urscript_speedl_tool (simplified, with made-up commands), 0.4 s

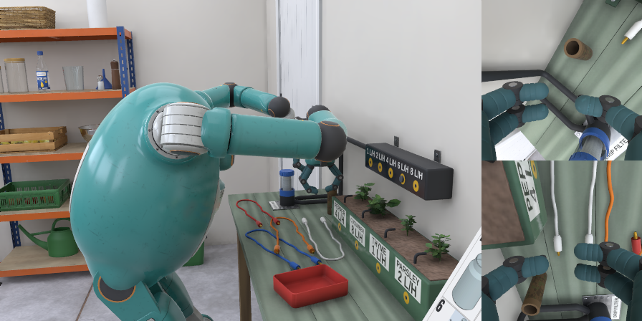R 235 387 1349, 4 100 5, -100 4 -2, 24, tips 0 -21 129, 12 20 131, -12 20 131. L 238 337 1503, 50 86 7, -71 45 -55, 25, tips 0 21 129, 12 -20 130, -12 -20 130. Base. Camera 497, -1 20 98, 100 3 0

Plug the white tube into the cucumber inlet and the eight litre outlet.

right: speedl(in_tool([-0.036, -0.018, 0.114, -0.10, 0.09, 0.01]), a=5)
right: rq_move(207)
right: set_thumb([0.000, 0.000, 0.000])
right: set_index([0.000, 0.000, 0.000])
right: set_middle([0.000, 0.000, 0.000])
left: speedl(in_tool([-0.019, 0.000, -0.015, 0.12, -0.01, 1.17]), a=5)
left: rq_move(205)
left: set_thumb([0.000, 0.000, 0.000])
left: set_index([0.000, 0.000, 0.000])
left: set_middle([0.000, 0.000, 0.000])
set_base([0.000, 0.000, 0.000])
